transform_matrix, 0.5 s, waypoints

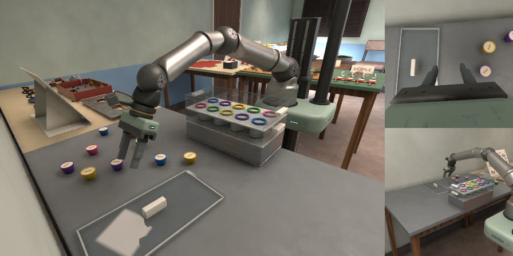R 841 -76 99, 49 1 -87, 1 -100 0, 55. Base. Camera 1039 376 405, -63 -64 -43, -70 72 -4
matrix: 0.873 0.015 0.487 0.841 0.012 -1.000 0.008 -0.076 0.487 -0.002 -0.873 0.099; gripper: 0.055
base: 0.000 0.000 0.000

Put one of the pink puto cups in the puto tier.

matrix: 0.867 -0.006 0.498 0.847 -0.002 -1.000 -0.008 -0.077 0.498 0.006 -0.867 0.070
